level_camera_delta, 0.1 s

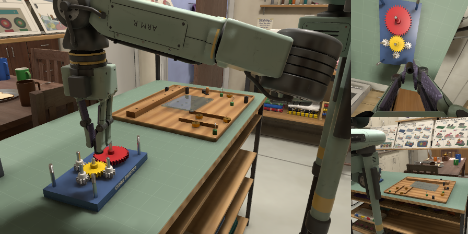R -156 240 498, 0 100 1, 97 0 -23, 15. Base. Camera 384, 0 36 93, 100 0 0

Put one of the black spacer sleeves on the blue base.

R492512476499500500494 B500500500
